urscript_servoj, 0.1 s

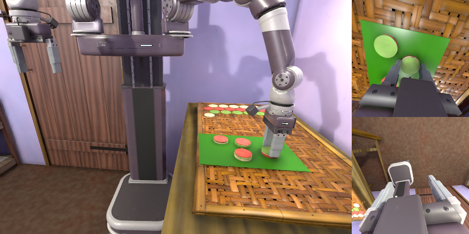R joints 7 16 21 124 0 19 -7, 347 -223 302, 0 0 -100, 0 -100 0, 94. L joints 43 73 17 66 0 24 43, 391 498 65, 0 0 -100, 100 -7 0, 51. Torso joints 839. Base. Camera 924 198 377, -93 -1 -37, -2 100 1
servoj([0.1243, 0.2786, 0.3693, 2.1612, 0.0005, 0.3331, -0.1248]) # right
rq_move(0) # right
servoj([0.7507, 1.2749, 0.3025, 1.1445, 0.0002, 0.4227, 0.7464]) # left
rq_move(117) # left
set_torso([0.839])
set_base([0.000, 0.000, 0.0000])

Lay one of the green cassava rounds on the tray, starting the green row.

servoj([0.7490, 1.2670, 0.3052, 1.1520, 0.0001, 0.4204, 0.7481]) # left
rq_move(119) # left
set_base([0.000, 0.000, -0.0003])
